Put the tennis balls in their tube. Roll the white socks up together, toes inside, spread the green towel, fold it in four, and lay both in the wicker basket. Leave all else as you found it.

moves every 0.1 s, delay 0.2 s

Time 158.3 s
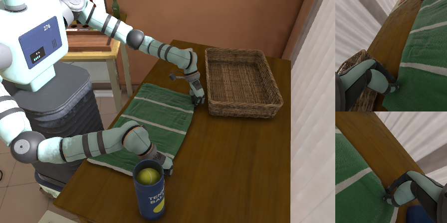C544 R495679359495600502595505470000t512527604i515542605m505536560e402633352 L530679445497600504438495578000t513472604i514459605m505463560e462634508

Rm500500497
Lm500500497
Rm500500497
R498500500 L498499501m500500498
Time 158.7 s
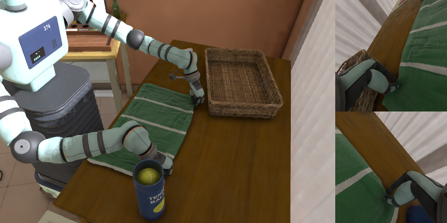C544 R495679359495600502595505470000t511527604i514542605m505536556e402633352 L530679445497600504438495578000t513471604i517459605m505463557e462634508

R494492501500500499500m500501498 L494492502m500500498
R488482503500499498500 L488482504m500500498
R481469506499498496500 L482468507
R475460509499497495500m500501499 L476459510m500499499
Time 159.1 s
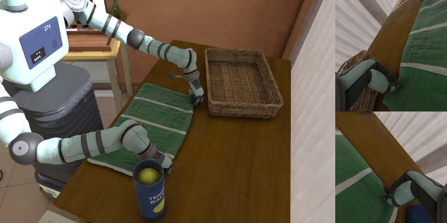C544 R494677359496600502595505470000t511528604i514542605m505537553e401633351 L529678446496600504438494578000t514471604i517459605m505463554e462634510

R469460510499497495500 L471459512499499500500m500499499
R466463511499497495500 L467463513
R462471513499497496500 L462470514
R457479515499497496500 L458478515
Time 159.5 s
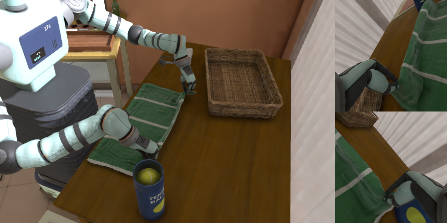C544 R483662363504600500596496474000t511528604i514542605m505538552e391632343 L518662450498600503437496578000t514471604i517459605m505462553e461634521

R454488516499498495500 L455488516500500501500
R452497516499498495500 L453497517
R453506516499497496500 L453507517500499500500e480510527
R455514516499497497500 L455514516e476514524
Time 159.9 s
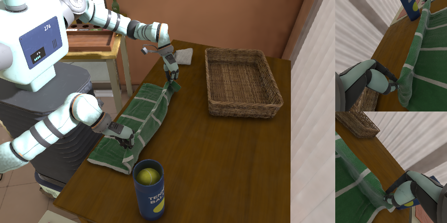C544 R465654369512599498597488477000t511528604i514543605m505538552e378632337 L500654456498600503437496578000t514471604i517459605m505462553e457634534

R457521516499498497500e460509500 L458521516e474515522
R460526514500498497500 L461525515e472516520
R467527511500498498500 L467526512
R475526509500499498500 L476526508
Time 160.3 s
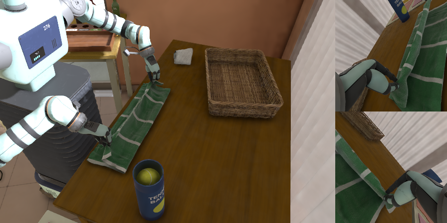C544 R446661376518598496596481481000t511528604i514543605m505538552e360635335 L481662463499600503436497577000t514471604i517459605m505462553e447639546

R486523505 L487524504
R494520502 L494520502
R499511501 L498511501
hold
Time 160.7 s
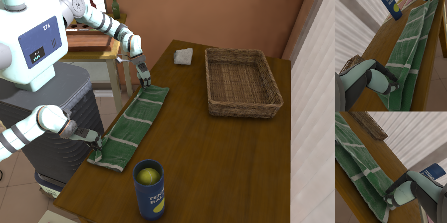C544 R437673379521598497596479483000t512528604i514543605m505538552e347640338 L473673466498600503436497577000t514471604i517459605m505462553e436645551

R499499500
hold
hold
hold
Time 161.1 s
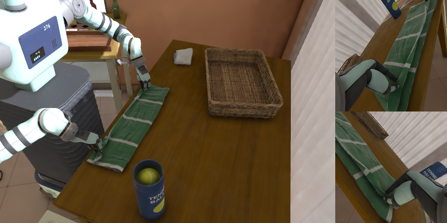C544 R437675379520598497596479482000t512528604i514543605m505538552e346641339 L472675466498600503436496577000t514471604i517459605m505462553e435646551

hold
Ri502488495 Lt500487496i499512495
Rt502504499i501499499m500499503 Lt499495498i498504498m500501502
Rt501488501i499517501m500498506 Lt499509500i497488501m500502506
Rt501479500i498527500m500499508 Lt499517500i497475501m500501506
Rt501478500i499528499 Lt500518500i496473499m500500505
Rt500486500i499517499m500500504 Lt500512500i498483499m500500505
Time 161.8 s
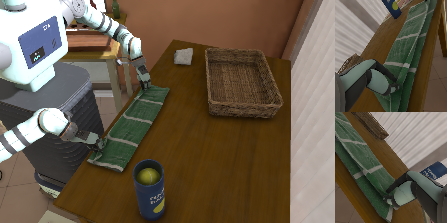C544 R437675379520598497596479482007t512524604i514551606m505536557e346641339 L472675466498600503436496577004t513475604i515454605m505464557e435646551

Rt500494500i500506500 Lt500505500
Ri500501500 Li500499500m500500502
Rm500500501
hold
R499497501 L499497501
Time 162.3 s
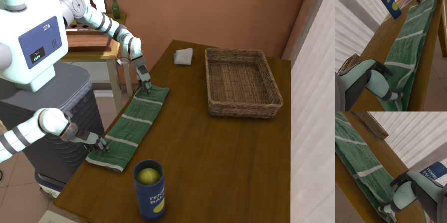C544 R437675379520598497596479482036t512506604i513572605m505536562e346641339 L472675466498600503436496577029t512490604i513432605m505464562e435646551

R499489501 L499488501
R499480499499499500500 L500479501
R504472493499497500500 L506475500499504500500
R507470486500495501500 L512476500498510500500
R504476477500490502500 L512485503498514500500e508489503
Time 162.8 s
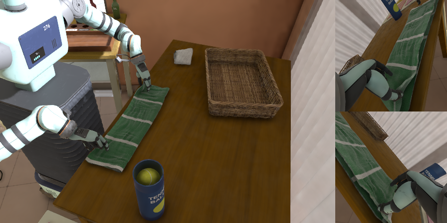C544 R437671379521598496596479483036t512506605i513572605m505536562e347640338 L472670467498600503436496577029t512490604i513432605m505464562e437644551

R499484470499486503500 L508495505498516500500
R496487467499484503500 L505500506498517499500
R495489467500484503500 L505501507498517499500
R495490468500484502500 L506501507498517499500
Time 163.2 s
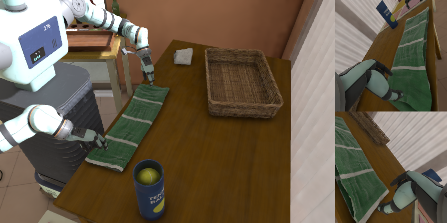C544 R439661370518598498598482497036t512506605i513572605m505536562e346622329 L477664467498600501452498588029t512490604i513432605m505464562e441639553

R495490468500484502500 L506502507497517500500
R496489467499485503500 L505503507497517500500
R496489467499485503500 L505502507498517499500
R495490468499485503500 L505502506498517499500
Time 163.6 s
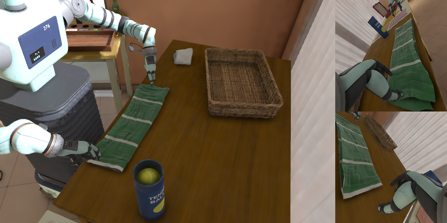C544 R436657355514599502597486522036t512506605i513572605m505536562e341598324 L480665470499600497477502597029t512490604i513432605m505464562e440637555

R495491471500485502500 L505502506498517499500e505502493
R495492478500487501500 L505503507498518499500
R496494485500491501500 L505504507498518500500
R498496493 L505506507499517500500
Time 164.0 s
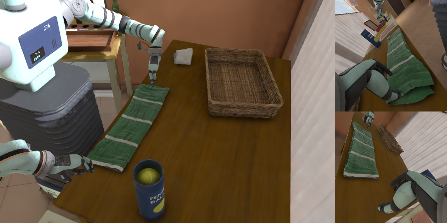C544 R435653341509600503590490542036t512506605i513572605m505536562e341591324 L483667473499600494503506600029t512490604i513432605m505464562e442637554

L505509507499515499500
L504514505499512499500
R499498501500499500500 L502518504499508500500
L500519502
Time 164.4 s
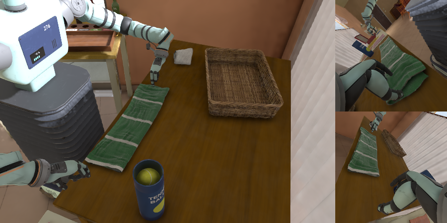C544 R434652337508600504586491549036t512506605i513572605m505536562e341592324 L485670475497600492528508596029t512490604i513432605m505464562e445637551

L499517501
L499509501
hold
hold
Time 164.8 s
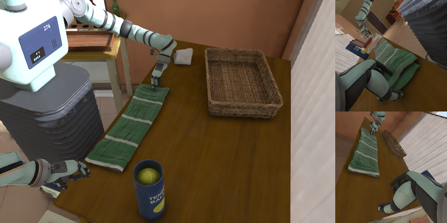C544 R434652337508600504586491550036t512506605i513572605m505536562e341593324 L486679476496600491535509593029t512490604i513432605m505464562e444640548

Lt500499500i500501500
L500501500t500495500i500505500
hold
L499501499
Lt500495500i500505500
L499501499
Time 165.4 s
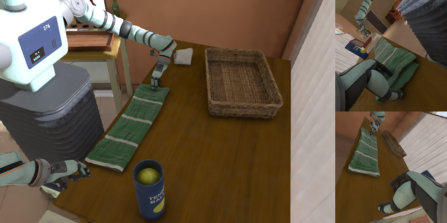C544 R434652337508600504586491550036t512506605i513572605m505536562e341593324 L486679476497600492535509593027t513488604i513434605m505464562e444640548

Li500504500
L499501499t500495500i500505500
hold
L499501500t500495500i500505500
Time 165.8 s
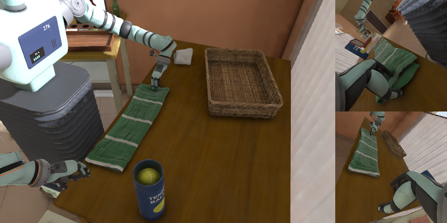C544 R434652337508600504586491550036t512506605i513572605m505536562e341593324 L486679475497600492535509593024t513487604i512437605m505464562e444640548

L499501500500500500500t500495500i500505500
L499501499t500495500i500505500
Lt500495500i500506500
L499501500t500495500i500506500
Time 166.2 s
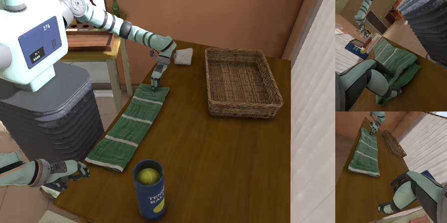C544 R434652337508600504586491550036t512506605i513572605m505536562e341593324 L485679475497600492535509593019t513483605i512440605m505464562e444641548

L499501500t500495500i501507500
L499501500t500495500i501507500
Lt500495500i500503499
L499501501t500495500
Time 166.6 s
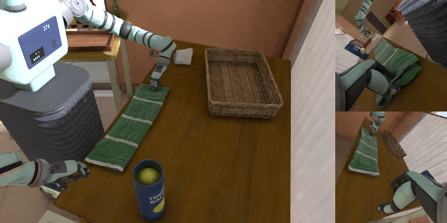C544 R434652337508600504586491550036t512506605i513572605m505536562e341593324 L485679474497600491535509593011t513477605i512443606m505464562e444641547

R499498502 L499501501t500495500i500501499
Lt500494500
L499501501t500494500
Lt500493499
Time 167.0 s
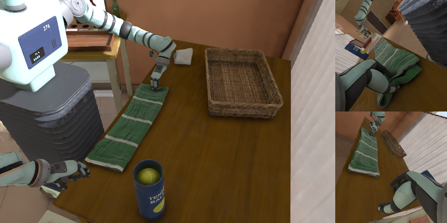C544 R434652337508600504586491550036t512506605i513572605m505536562e341593324 L485679474497600491535509593006t513473605i512444605m505464562e444641547

Lt500492499
Lt499492499i500501500
hold
Lt500492497i501508498m500500499
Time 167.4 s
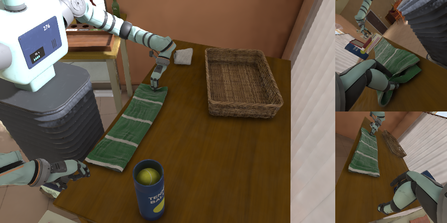C544 R434652337508600504586491550036t512506605i513572605m505536562e341592324 L485679474497600491535509593003t513469605i512444606m505464562e444641547

Lt501487495i502514497m500500497
L499499499t501484493i503517495
L497492495m500500497
L495482489m500500497
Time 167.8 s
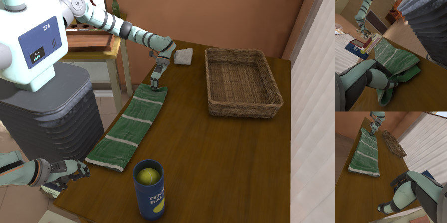C544 R434652337508600504586491550036t512506605i513572605m505536562e341592324 L485679474497600491535509593000t514464605i512444605m506464561e444641547

L492469481501500499500t500488495
L490460474m500500497e516488490
L489457471e519487486
L488458470501499500500m500500497e521485483
